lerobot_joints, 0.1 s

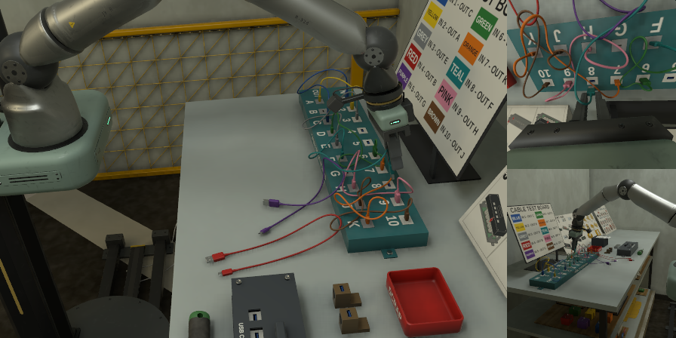R joints 11 56 -8 63 6 48 162, 734 -197 87, 21 -10 -97, 1 99 -10, 14. Torso joints 564. Camera 432 -1041 656, 3 83 -55, 100 -7 -5
{"j1.pos": 11.0, "j2.pos": 56.3, "j3.pos": -8.1, "j4.pos": 63.0, "j5.pos": 5.9, "j6.pos": 47.7, "j7.pos": 161.6, "grip.pos": 13, "t1.pos": 564.1}

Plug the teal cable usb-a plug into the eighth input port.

{"j1.pos": 11.0, "j2.pos": 57.2, "j3.pos": -8.2, "j4.pos": 63.4, "j5.pos": 6.1, "j6.pos": 46.3, "j7.pos": 161.5, "grip.pos": 4, "t1.pos": 564.2}
